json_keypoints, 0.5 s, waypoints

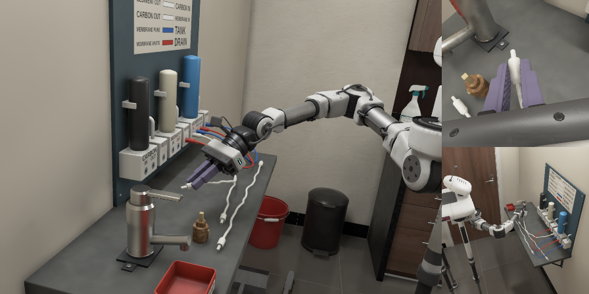R 771 52 106, 57 60 -56, 73 -68 1, 13. Camera 569 839 466, 17 -93 -31, -98 -20 7
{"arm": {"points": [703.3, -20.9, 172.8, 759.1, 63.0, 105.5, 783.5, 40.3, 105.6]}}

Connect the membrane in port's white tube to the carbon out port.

{"arm": {"points": [695.3, -19.0, 203.3, 781.2, 33.2, 136.9, 789.9, 14.9, 136.9]}}
